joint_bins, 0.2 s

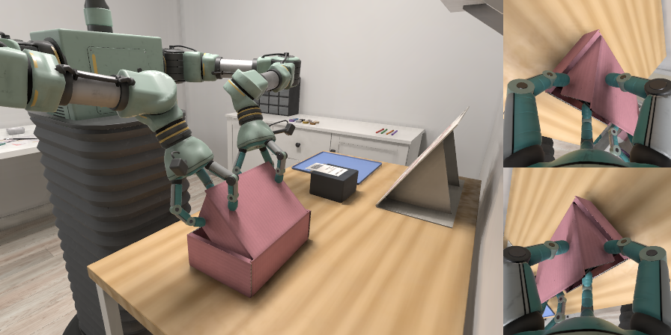R joints 93 34 -104 121 -144 80 60, 511 -85 129, 44 18 -88, -87 -17 -47, 59, tips 0 -38 140, 32 18 139, -33 20 140. L joints 89 36 -98 122 -148 87 57, 508 92 129, 44 -17 -88, 87 -15 47, 59, tips 0 38 139, 32 -19 139, -33 -20 140. Torso joints 362. Base. Camera 862 -453 396, -56 76 -33, 80 60 1

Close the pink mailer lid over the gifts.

133 116 119 125 127 144 126 104 128 128 128 128 128 128 128 128 128 134 116 118 125 127 144 126 106 128 128 128 128 128 128 128 129 127 128 128 128 128
